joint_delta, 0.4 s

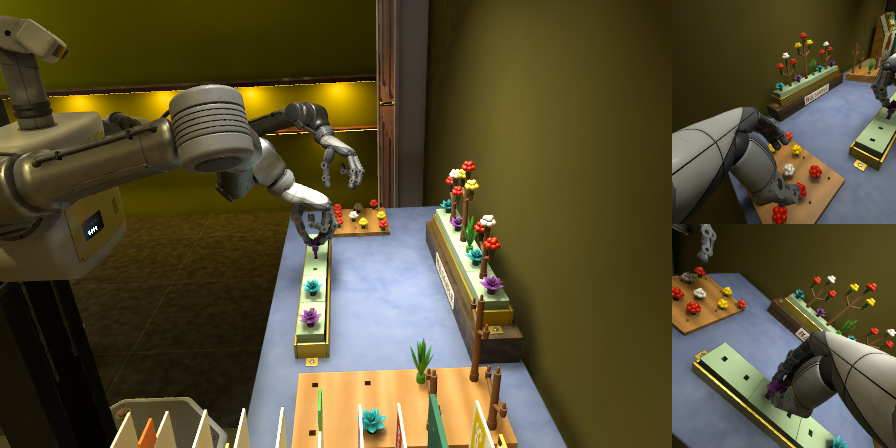R joints 104 32 -103 120 53 -70 116, 570 77 94, 0 0 -100, 99 13 0, 16, tips 16 33 134, 25 63 136, 6 67 136, -11 46 63. L joints 29 69 -13 103 96 -64 9, 632 378 111, -9 -42 -90, -91 40 -9, 62, tips 12 -12 134, 25 -89 136, 7 -90 135, -11 -44 71. Torso joints 629. Base. Camera 640 -918 586, -2 91 -42, 100 0 -5

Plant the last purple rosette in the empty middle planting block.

R495499497499494500501485t501507498i500498499m500495498r500500500 L501500500499500500500501t500500500r500500500 B500500500
